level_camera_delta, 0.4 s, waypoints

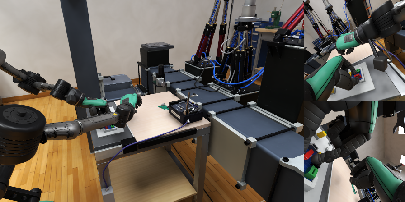R -92 407 805, 34 68 65, -29 -58 76, 3, tips 15 38 124, 21 56 125, 4 56 125, -12 56 122, -28 59 110. L -208 426 720, 23 97 -4, -86 19 -48, 2, tips 15 -34 124, 16 -59 125, 6 -44 66, -10 -41 60, -22 -41 54. Base. Camera 1221, -1 42 91, 100 3 0

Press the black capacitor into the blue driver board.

R500500500500500500499t500500500i500500499m500500500r500501500l500500500 L496470527487504497509t500506500i500493500m500500507r500500505l500501505
